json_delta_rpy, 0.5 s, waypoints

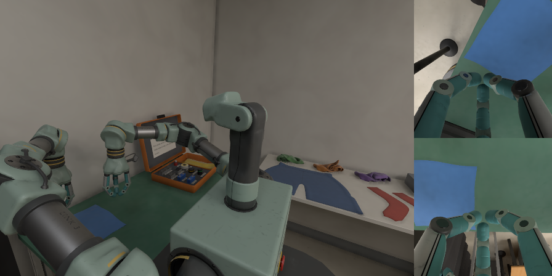R 538 -67 197, 3 6 -100, -87 50 1, 8, tips 0 -11 147, 11 6 146, -11 6 147. L 629 91 197, 3 5 -100, 86 -50 0, 5, tips 0 9 147, 10 -6 147, -10 -6 147. Base. Camera -71 339 622, 46 -84 -28, -87 -48 4

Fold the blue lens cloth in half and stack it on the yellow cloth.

{"right": {"position": {"x": 45.5, "y": -8.1, "z": -64.3}, "rotation": {"roll": -1.1, "pitch": 1.2, "yaw": 10.2}, "grip": 0.00, "thumb": {"thumb_x": 0.0, "thumb_y": 5.8, "thumb_z": -0.5}, "index": {"index_x": -4.8, "index_y": -3.1, "index_z": -0.5}, "middle": {"middle_x": 4.8, "middle_y": -3.3, "middle_z": -0.5}}, "left": {"position": {"x": 15.6, "y": 1.6, "z": -65.2}, "rotation": {"roll": -1.1, "pitch": 1.3, "yaw": 10.2}, "grip": 0.00, "thumb": {"thumb_x": 0.0, "thumb_y": -8.5, "thumb_z": -2.7}, "index": {"index_x": -8.1, "index_y": 5.0, "index_z": -2.6}, "middle": {"middle_x": 7.3, "middle_y": 4.2, "middle_z": -2.7}}}
